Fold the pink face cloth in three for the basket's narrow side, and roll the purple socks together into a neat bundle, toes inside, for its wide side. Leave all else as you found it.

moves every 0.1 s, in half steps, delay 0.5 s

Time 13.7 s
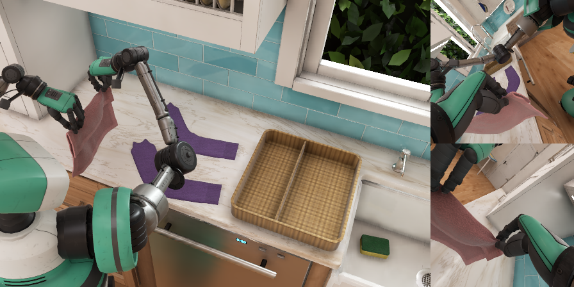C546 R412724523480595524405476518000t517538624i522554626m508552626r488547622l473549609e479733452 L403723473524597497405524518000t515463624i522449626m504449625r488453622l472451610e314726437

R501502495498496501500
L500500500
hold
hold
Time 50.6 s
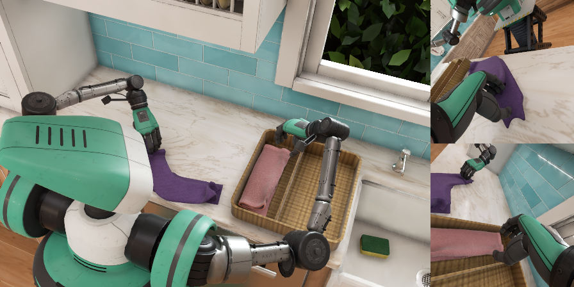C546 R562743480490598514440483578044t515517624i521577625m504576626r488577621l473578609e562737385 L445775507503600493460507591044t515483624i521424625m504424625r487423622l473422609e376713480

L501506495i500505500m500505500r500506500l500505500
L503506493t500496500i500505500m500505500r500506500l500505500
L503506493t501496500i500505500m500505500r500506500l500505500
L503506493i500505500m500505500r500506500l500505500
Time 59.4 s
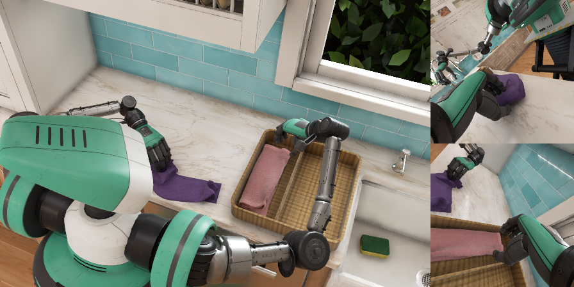C546 R562743480490598514440483578044t515517624i521577625m504576626r488577621l473578609e562737385 L456774484527590466445544571032t515478624i521430626m504430625r488430622l472424610e364728476

L504506495t500495500i500506500m500506500r500505500l500506500
L503506493t500495500i500506500m500506500r500505500l501506500
L505506492t499495500i500507500m500506500r500505500l501506500
L505506492t499495500i500507499m500506499r500505500l500506500
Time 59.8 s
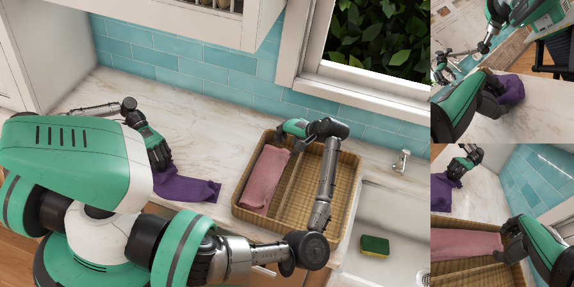C546 R562743480490599514440483578044t515517624i521577625m504576626r488577621l473578609e562737385 L457775483527590466445544571021t515473624i521438626m504436626r488436622l472429610e364728476

Lt499494500i500509498m500507499r500505500l500506500
L502508496t500498499m500507499r500505500l500506500
Li499504499m500507499r500506500l500506500
Lt500488497i499508498m500504498r500506500l500508499
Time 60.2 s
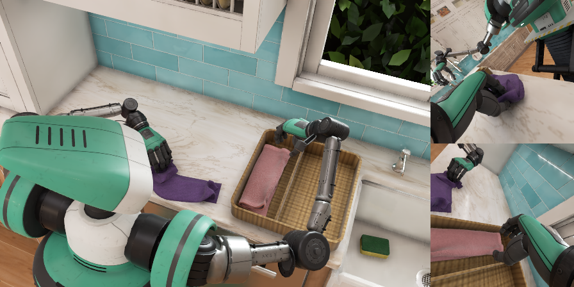C546 R562743480490599514440483578044t515517624i521577625m504576626r488577621l473578609e562737385 L458775482527590466445544571010t516468625i521444626m504443626r488442622l472436610e365729476

Lt502471489i498516493m501508495
Lt505457479i497525488m501512492
Lt506453474i496528486m502514492
hold
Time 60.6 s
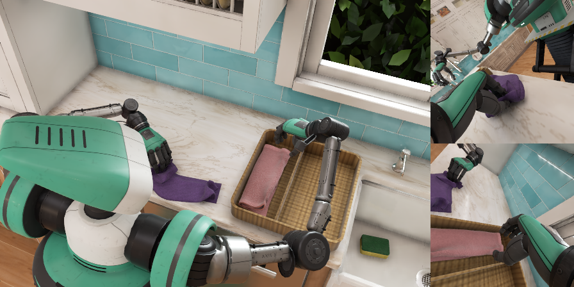C546 R562743480490598514440483578044t515517624i521577625m504576626r488577621l473578609e562737385 L458775481527590466445544571006t516468625i522447626m504447627r488448622l472444610e365729476

Lr500501499
L501502497501498502500t506454474i496529485
L500494496504496502500i496530485m504514493
L498482492506492506500
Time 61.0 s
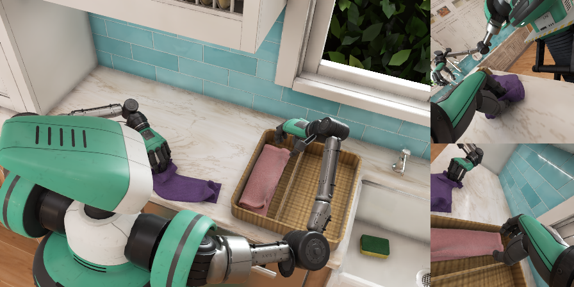C546 R562743480490599514440483578044t515517624i521577625m504576626r488577621l473578609e562737385 L458775481527590466445544571004t516466625i522447626m503448626r487452623l472451609e365729476

L495466489511488510500
L498456485516484514500e471458492
L500456481518482517500
L503462477517480520500
L508470474518478522500
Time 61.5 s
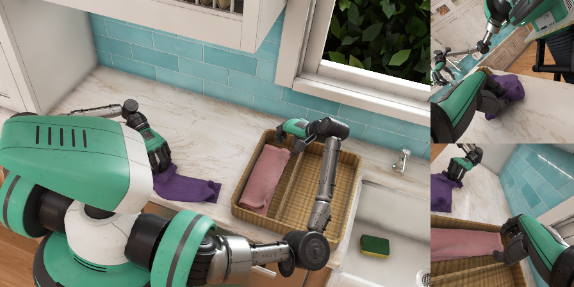C546 R562743480490599514440483578044t515517624i521577625m504576626r488577621l473578609e562737385 L458775481527591467444542571002t516465625i522446627m502448626r487452622l472451609e364728476

L512476474518478522500
L516484472519478524500
L519490474517478525500
L525496480516478526500
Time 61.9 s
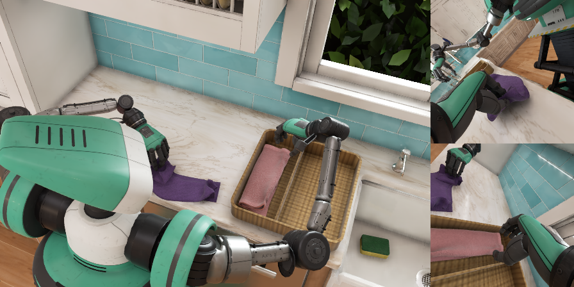C546 R562743480490598514440483578044t515517624i521577625m504576626r488577621l473578609e562736385 L458767478520596480432529568002t516465625i522447626m504448626r487452622l472451609e358721474

L528502485514478527500e548458518
L530506488515478528500e560454517
L534512491515478528500e569460517
L534516491513478529500e577464514
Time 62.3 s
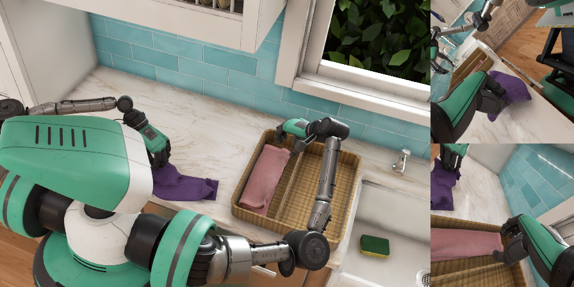C546 R562743480490599514440483578044t515517624i521577625m504576626r488577621l473578609e562736385 L459762473505600495419507558002t516465625i522447626m504448626r487452622l472451609e358713474

L533524492510480529500e586470511
L534528494510480529500
L531530493509482527500t506456476i496526487m501512493r501500500l500499501
L525524494508486521500t503473488i498511495m501500497r499491501l497491502
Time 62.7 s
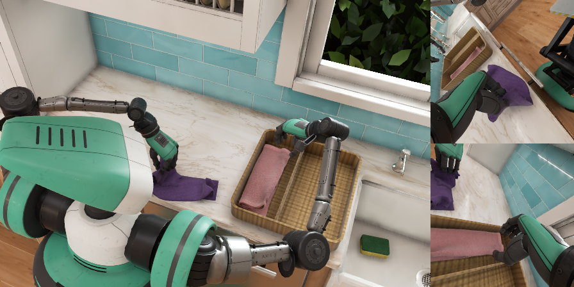C546 R562743480490599514440483578044t515517624i521577625m504576626r488577621l473578609e562737385 L464763470485599506411484544002t516465625i522447626m504448626r487452622l472451609e368705477

L517516494506492513500t500501498i499488501m501488499r499478501l497480502
L510506497501496506500t500516500i499479499m502482500r499475500l500476500
L506500499t500521500i500479498m502481499r501482499
L504498500i500485498m501485500r501491499
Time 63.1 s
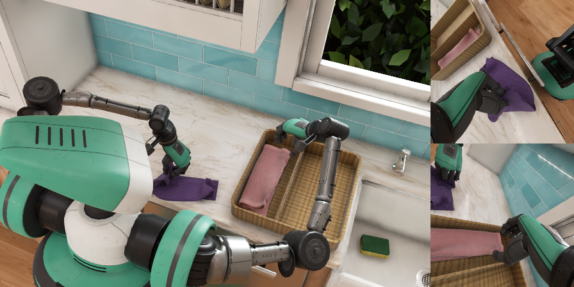C546 R562743480490599514440483578044t515517624i521577625m504576626r488577621l473578609e562736385 L471768469462592510412461527002t515466625i522447626m504449626r487452622l472451609e386698480

L503496498t500506500i500495499m501493500r501497499l502495499
L506492499501500497500
L506484499499500491500t500498500
L505474497496502486500
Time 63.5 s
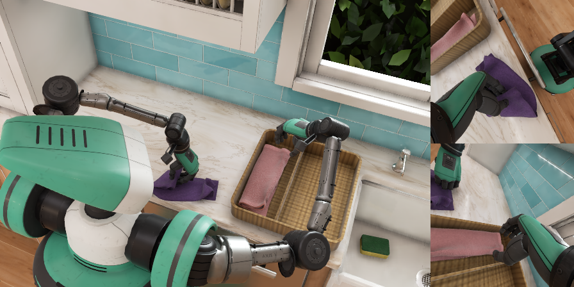C546 R562743480490599514440483578044t515517624i521577625m504576626r488577621l473578609e562736385 L475771468451587511416450519015t515467624i521437627m503437625r486433623l470433611e397697479

L500470500494504478500t500504500i500496501m500496500r500495500l500495500
L492470502492504472500t500507500i500494500m500494500r500493500l500494500
L482476504490504469500l500494500
L473484505489504467500i500497500e413522495
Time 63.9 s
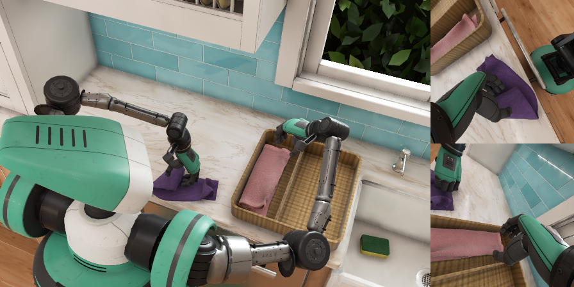C546 R562743480490598514440483578044t515517624i521577625m504576626r488577621l473578609e562736385 L476770468452587511415451519044t515483624i521424625m504424625r487425622l472423609e398697479

L466488506488504465500
L465490507490504464500
L463496508490506464500
L465500507488506465500
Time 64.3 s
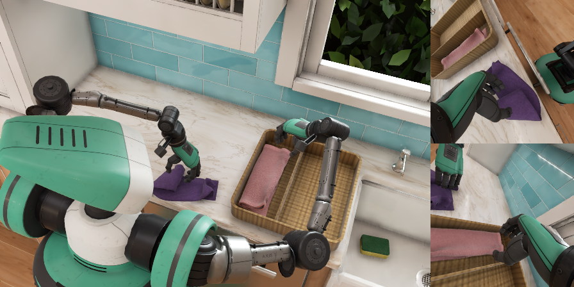C546 R562743480489598514440483578044t515517624i521577625m504576626r488577621l473578609e562736385 L477765468466594508409465523049t515485624i521421626m504421625r487420622l473418609e389698480

L469502507488504465500
L471504506488504465500
L471510506489504467500
L473514505489506467500
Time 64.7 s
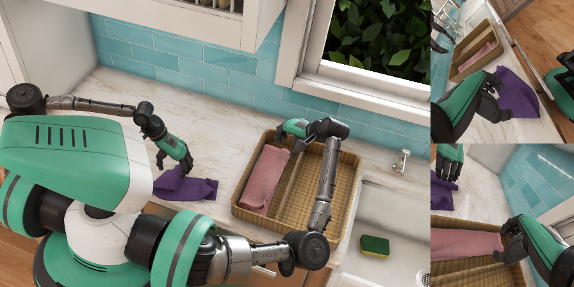C546 R562743480489598514440483578044t515517624i521577625m504576626r488577621l473578609e562736385 L471762469492600501404492528056t515489624i521418625m504418625r487418622l473415609e369705477

L478518506491504470500
L484518505495502480500
L490512503497502488500
L496506500
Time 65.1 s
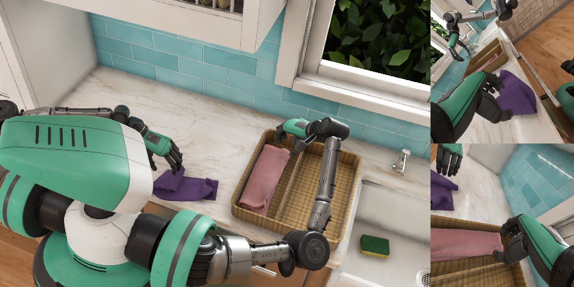C546 R562743480489598514440483578044t515517624i521577625m504576626r488577621l473578609e562736385 L465762470519598492407521531056t515489624i521418625m504418625r487418622l473415609e352715470

hold
hold
L502502503500504500500
L504508507500508500500
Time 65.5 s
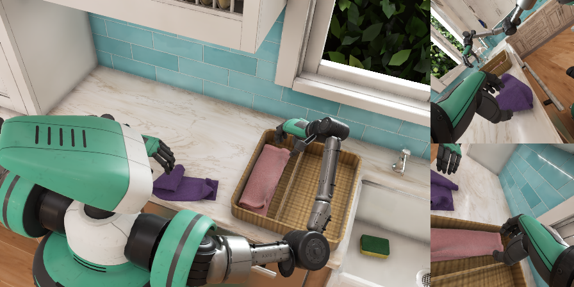C546 R562743480490598514440483578044t515517624i521577625m504576626r488577621l473578609e562736385 L461765471539591486415541531056t515489624i521418625m504418625r487418622l473415609e343722464

L503514510500512500500
L505520511500514500500
L505524509500510500500e521506515
L506524506500508500500
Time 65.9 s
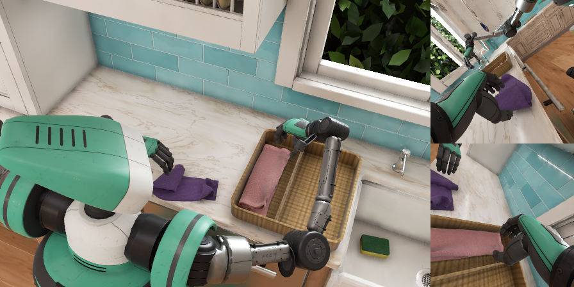C546 R562743480490598514440483578044t515517624i521577625m504576626r488577621l473578609e562736385 L461766471541590485416544531056t515489624i521418625m504418625r487418622l473415609e343723463

L504518502
L500512500t500496500i500503500m500503500r500503500l500502500
L502506499t500494500i500505500m500505500r500505500l500504500
L503504498i500505500r500505500l500504500
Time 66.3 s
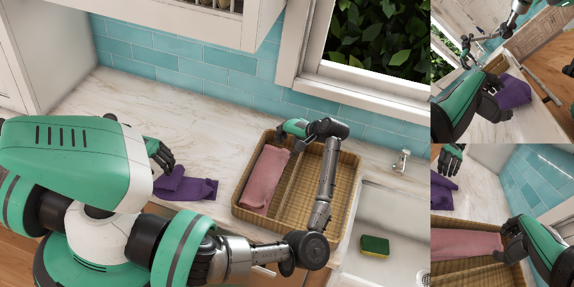C546 R562743480490599514440483578044t515517624i521577625m504576626r488577621l473578609e562736385 L461769473540590481419544538056t515489624i521418625m504418625r487418622l473415609e346725466

L505504497t500496500i500505500m500505500r500505500l500504500
L505504497t500496500i500505500m500505500r500505500l500504500
L507504496i500505500m500505500r500505500l500504500
L507504496t500497500i500505500m500505500r500505500l500504500
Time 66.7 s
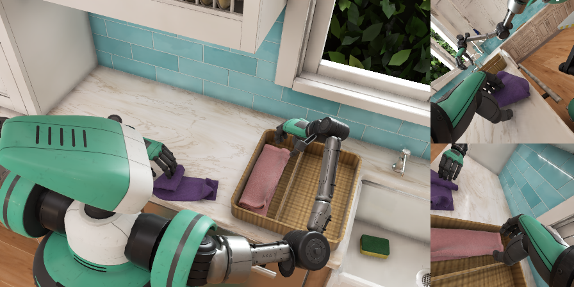C546 R562743480490599514440483578044t515517624i521577625m504576626r488577621l473578609e562736385 L462773473539590480420544541055t515488624i521418625m504419625r487418622l473415609e349726467

L505504497t500497500i500505500m500505500r500505500l500504500
L505504497t500497500i500506500m500505500r500505500l500504500
L505504497t500497500i500506500m499505500r500505500l500504500
L505504497t500497500i500506500m499505500r500505500l500505500
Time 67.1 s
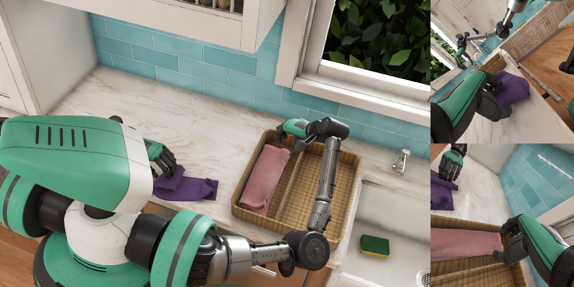C546 R562743480490599514440483578044t515517624i521577625m504576626r488577621l473578609e562736385 L463774473539590480420544541042t515482624i521425626m504425625r488425622l473421609e349726468

L505506497t500497500i500506500m500505500r500505500l500505500
L505506497t500497501i500506500m500505500r500505500l500505500
L505506497t499497501i500506500m500506500r500505500l500505500
L507506496t499497501i500507500m500506500r500505500l500505500
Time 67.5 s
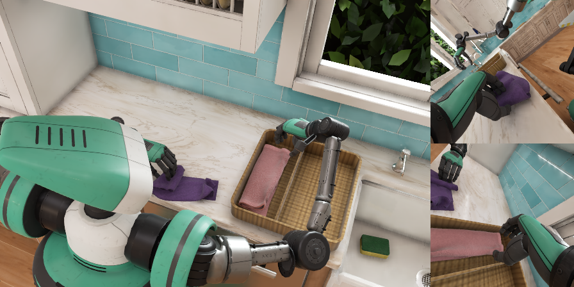C546 R562743480490599514440483578044t515517624i521577625m504576626r488577621l473578609e562736385 L464774472539590480420544541031t515478624i521431626m505431625r488431622l473426609e350727468

L507506496t499495500i500507500m500506500r500505500l500506500
L507508496t500495500i500508500m500506500r500505500l500506500
L505508497t500494500i500508499m500506500r500505500l500506500
L505508497t500494500i500509498m500507499r500505500l500506500
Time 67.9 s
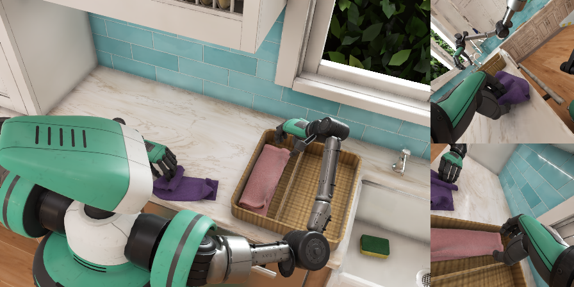C546 R562743480490599514440483578044t515517624i521577625m504576626r488577621l473578609e562736385 L465775472539590480420544541021t516473624i521438626m504437626r488437622l472432609e351727469

Lt500496499i500505499m500503499r500506500l500507500
Lt501479493i499513495m501507497r500507500l500509500
L502510499t504463483i497521490m501511494
Lt506454474i496527486m501515493
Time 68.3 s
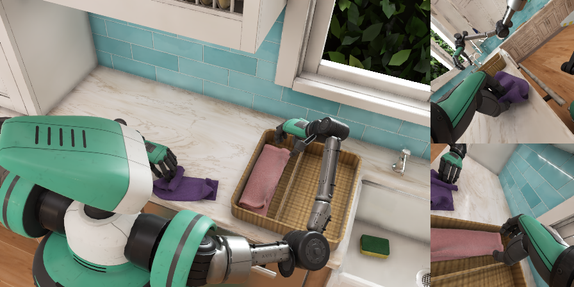C546 R562743480490598514440483578044t515517624i521577625m504576626r488577621l473578609e562736385 L467775471539590480420544541010t515469625i521444627m504443626r488443622l472439609e351728469

Li496526486
hold
Lt505455474
Li496528485
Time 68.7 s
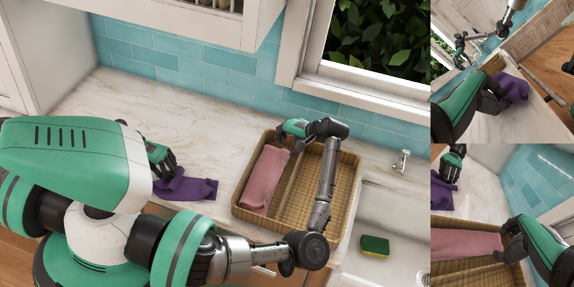C546 R562743480490598514440483578044t515517624i521577625m504576626r488577621l473578609e562736385 L467775471539590480420544541005t516468625i522449626m504446626r487450622l472447610e352728469

L501504502499500503500m504512494
L503496501501500506500t506455475
L507484500503498510500
L510468501507498515500t505454474
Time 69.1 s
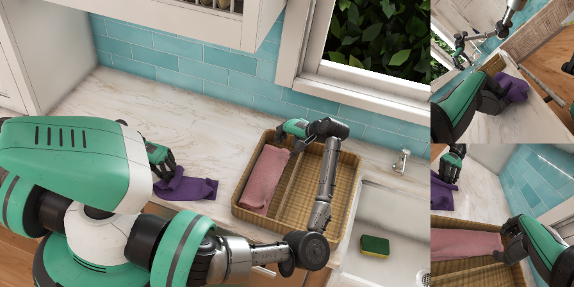C546 R562743480490598514440483578044t515517624i521577625m504576626r488577621l473578609e562736385 L467775471539590480420544541002t516466625i521449626m501449625r487453622l472452609e352728469

L515456498509498518500e520454518
L519452493512498523500
L527456491514498527500
L534462486513496529500
L537472484514496531500
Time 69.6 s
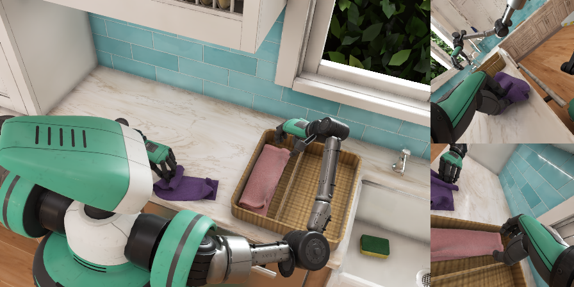C546 R562743480490599514440483578044t515517624i521577625m504576626r488577621l473578609e562737385 L468773471536591481419541541001t516466625i522449626m502450625r487453622l472452609e353726470

L539482483516496535500m503512494
L542492484516496535500e589440516
L543502483516496535500e597442509
L542510481516496535500m498512493e603454503
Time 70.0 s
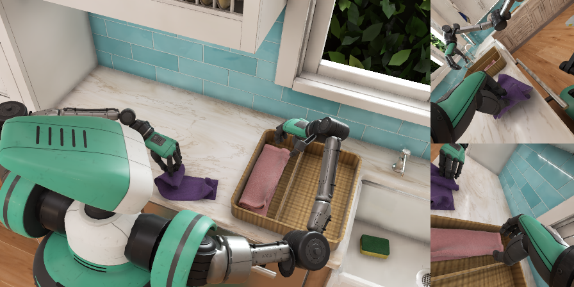C546 R562743480490599514440483578044t515517624i521577625m504576626r488577621l473578609e562737385 L471764470520597490413523543001t516466625i522449626m502450625r487453622l472452609e359716475

L541518482515496533500e605464495
L541522482515498533500e607468487
L539530483514498534500
L536528485510498529500t504457478i496524488m502509495r500498500l500498500
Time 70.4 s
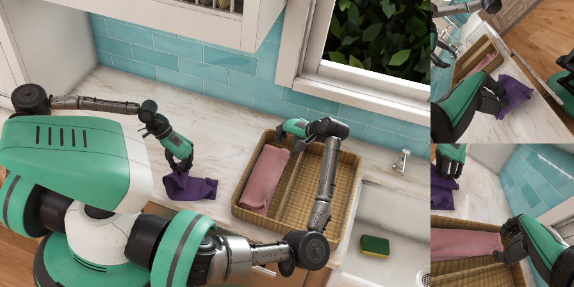C546 R562743480490599514440483578044t515517624i521577625m504576626r488577621l473578609e562737385 L479761467496600501409495541001t517466625i522449626m507450625r487453622l472452609e376703479

L528522488510498520500t501476490i498507496m501497499r499488501l498489501
L518512491507498512500t499503498i499486500m501481501r498477501l498477501
L510504494504500507500t498517500i499479500m501478501r498474501l501475500
L505500497t499521500i500479499m501477500r501486499l502482499
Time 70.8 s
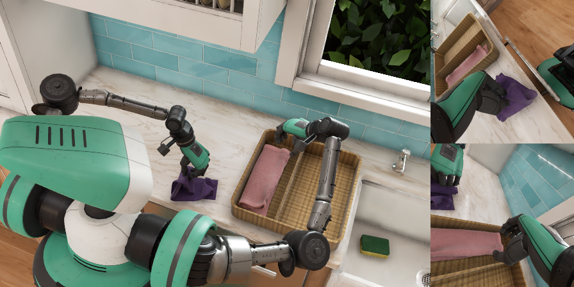C546 R562743480490599514440483578044t515517624i521577625m504576626r488577621l473578609e562736385 L487764464470595512413467537001t517466625i522449626m502451625r487453622l472452609e399695478

L503498498500500500500i500485499m502487500r502491499
L505494497499500498500t500505500i500494499m501495500l501497499
L505490497498500497500i500499500
L506484499497500490500t500498500r500499500
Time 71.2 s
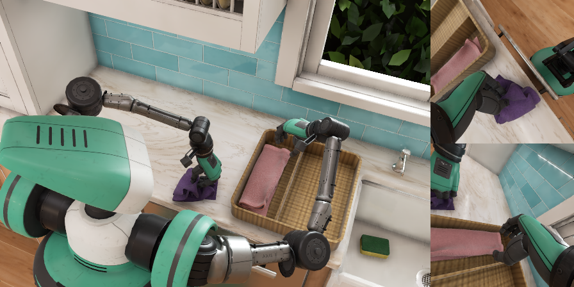C546 R562743480490599514440483578044t515517624i521577625m504576626r488577621l473578609e562737385 L492769462454587518419451532004t516464624i521445626m502445625r486442623l470441611e415694475

L504474500494500483500
L497468499491500477500t500504500i500495500m500495500r500495500l500494500
L489470505489500474500t500507500i500493500m500493500r500493500l500493500e438500517
L479478508487500471500l500494500e424506518
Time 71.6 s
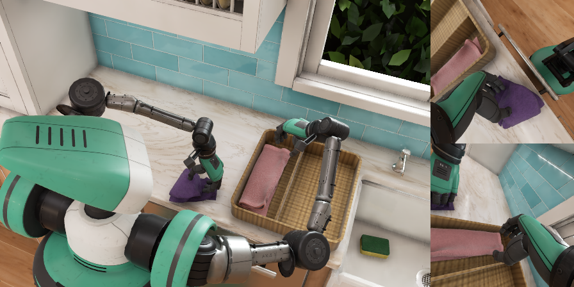C546 R562743480490599514440483578044t515517624i521577625m504576626r488577621l473578609e562737385 L494768461453587518420450532045t515483624i521424625m504424625r488425622l472423609e417694474

L471484510486500466500
L466490514485500464500
L463492516485500464500
L463498516486500466500
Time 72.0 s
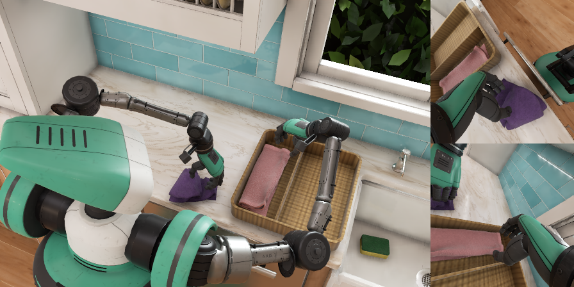C546 R562743480489598514440483578044t515517624i521577625m504576626r488577621l473578609e562737385 L495764461464592514415461534044t515482624i521423625m504423625r488423622l473421609e411694476

L466502514486502466500
L468508513484502465500
L470512512484500465500
L471516510485500467500
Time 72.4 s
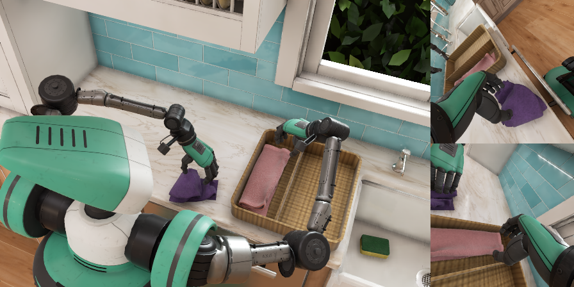C546 R562743480489598514440483578044t515517624i521577625m504576626r488577621l473578609e562737385 L490760463487599505408486537056t515489624i521418625m504417625r488417622l473415609e392698480

L473522509487502471500e444554478
L477524509490500476500
L485520507494500483500
L491514505495500489500
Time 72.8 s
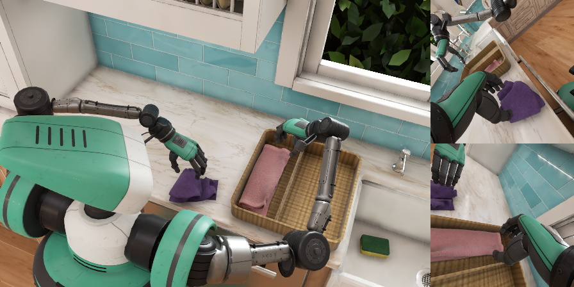C546 R562743480489598514440483578044t515517624i521577625m504576626r488577621l473578609e562737385 L485760465511599496408511538056t515489624i521417625m504417625r488417622l473415609e372710479

hold
L500502500
hold
hold
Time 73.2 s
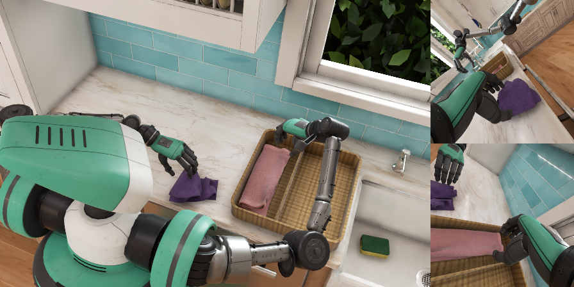C546 R562743480489598514440483578044t515517624i521577625m504576626r488577621l473578609e562737385 L479764467536592485415539536056t515489624i521417625m504417625r488417622l473415609e360722475

L496502498500496500500
L492508498500492500500
L490514499500490500500
L490520499500488500500
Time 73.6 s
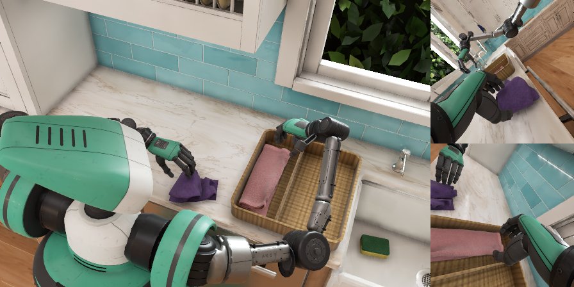C546 R562743480490598514440483578044t515517624i521577625m504576626r488577621l473578609e562737385 L478766468540590483417544535056t515489624i521417625m504417625r488417622l473415609e358725473

L492522498502488499500
L495522496500492500500
L497518499500496500500
L500514500t500496500i500503500m500503500r500503500l500503500
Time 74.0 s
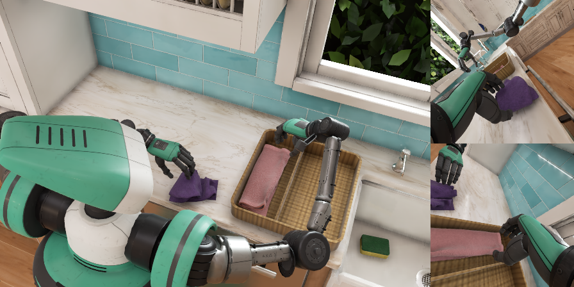C546 R562743480490598514440483578044t515517624i521577625m504576626r488577621l473578609e562737385 L478767467541590484416544532056t515489624i521417625m504417625r488417622l473415609e356725472

L502508499t500494500i500505500m500505500r500505500l500505500
L505504497i500505500r500505500l500505500
L508504498t500496500i500505500m500505500r500505500l500505500
L506504499t500496500i500505500m500505500r500505500l500505500
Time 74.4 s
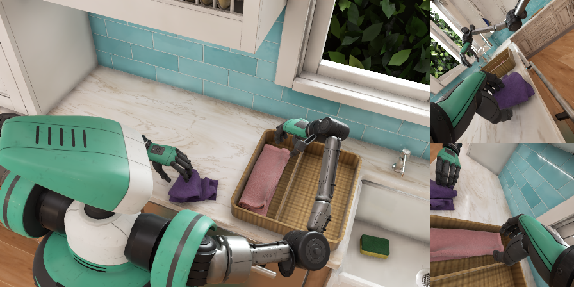C546 R562743480490598514440483578044t515517624i521577625m504576626r488577621l473578609e562737385 L476771467542590487414544526056t515489624i521417625m504417625r488417622l473415609e354725471

L506504499i500505500m500505500r500505500l500505500
L506504499t500497500i500505500m500505500r500506500l500505500
L506504499t500497500i500505500m500505500r500506500l500505500
L506504499i500505500m500505500r500506500l500505500
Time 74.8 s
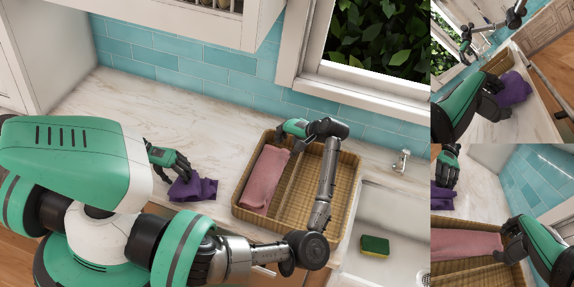C546 R562743480490599514440483578044t515517624i521577625m504576626r488577621l473578609e562737385 L476773467542590488414544525047t515484624i521422625m504421625r488421622l473420609e354726471

L508504498t500497501i500505500m500505500r500506500l500505500
L508504498i500505500m500505500r500506500l500505500
L506506499t500497500i500505500m500505500r500506500l500505500
L506506499t500496500i500505500m500505500r500506500l500505500
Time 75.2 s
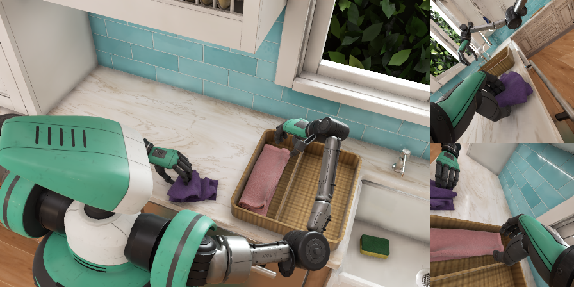C546 R562743480490599514440483578044t515517624i521577625m504576626r488577621l473578609e562737385 L478774467542590488414544525037t515479624i521427625m504427625r488427622l472426609e355726472

L506506499t500496500i500505500m500505500r500506500l500505500
L508506498t500496500i500506500m500505500r500506500l500505500
L507506496t500496500i500506500m500505500r500506500l500505500
L505506497t499496500i500507500m500506500r500506499l500505500
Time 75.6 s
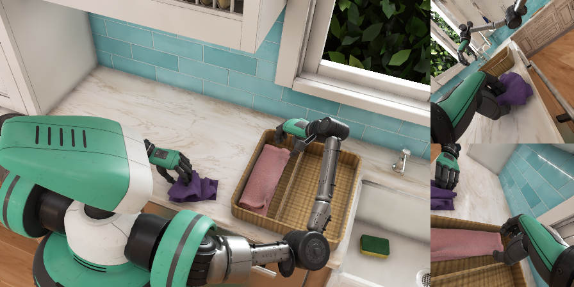C546 R562743480490599514440483578044t515517624i521577625m504576626r488577621l473578609e562737385 L479774466542590488414544525028t515476624i521433625m504433625r488434622l472431609e356727472

L505508497t500496500i500507499m500506499r500506499l500505500e508494505
L508508498t500495500i500508499m500506499r500506500l500505500e510496505
Lt500499500i500509499m500506500r500505500l500505500
Li500503499m500506500l501506500
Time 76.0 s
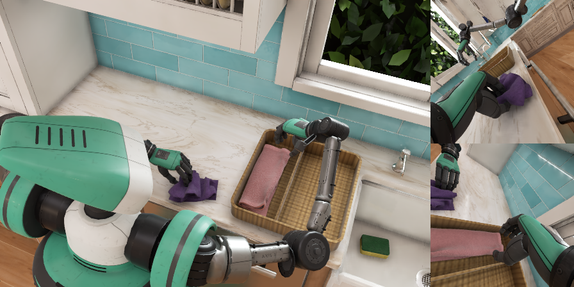C546 R562743480490599514440483578044t515517624i521577625m504576626r488577621l473578609e562737385 L480775466542590488414544525017t516471624i521439626m504439626r488442622l472439609e357727473

L502510499m500506499
Lt500488497i499509497m501504498
Lt502471489i498518493m501507495
Lt505457479i498526488m501511493
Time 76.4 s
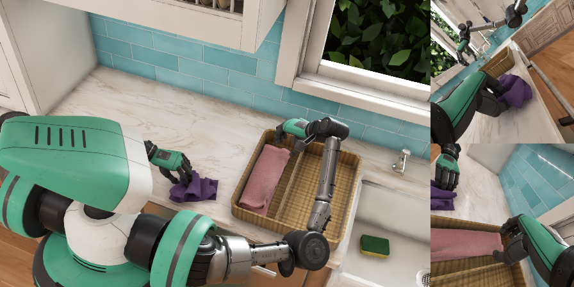C546 R562743480490599514440483578044t515517624i521577625m504576626r488577621l473578609e562736385 L481775466542590488414544525011t515470625i521443626m504444626r487450622l472445609e359726473

Lt506455476i498528486m501513493
hold
L497508499i498529486
L491508501t506457476i497530485m502514493
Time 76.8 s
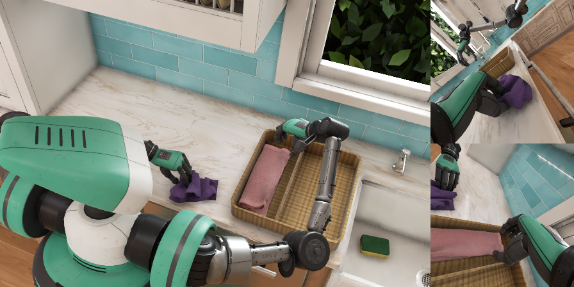C546 R562743480490598514440483578044t515517624i521577625m504576626r488577621l473578609e562736385 L481775466543590488414544525009t515470625i521445626m503447626r487453622l473451609e359726474

L483506503499500503500
L474504507m500515493
L467498508500500504500i496531485
L472488508502500508500
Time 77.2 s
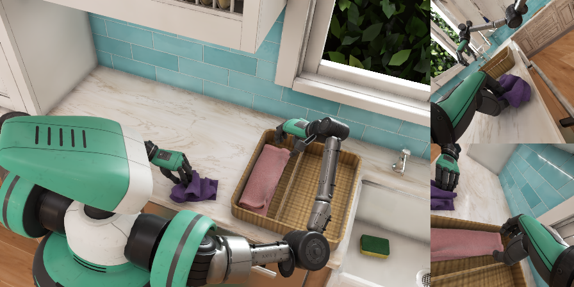C546 R562743480490598514440483578044t515517624i521577625m504576626r488577621l473578609e562736385 L481775466543590488414544525004t515465624i521445627m503447625r487452622l473451609e359726474

L485474507504500514500t505457476
L503460501504500518500t505456475m499516492
L517452497506500522500i496530485e534444521
L527454495507500526500e549436526
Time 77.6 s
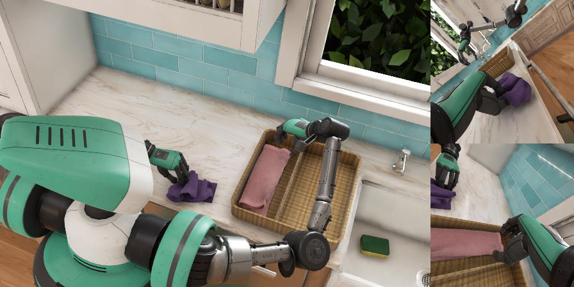C546 R562743480489598514440483578044t515517624i521577625m504576626r488577621l473578609e562736385 L479775466542590488414544525004t517465624i522445627m509447626r487452622l473451609e356726472

L534458494509498530500
L539466490508498533500
L542474488509498534500
L544484487510498536500
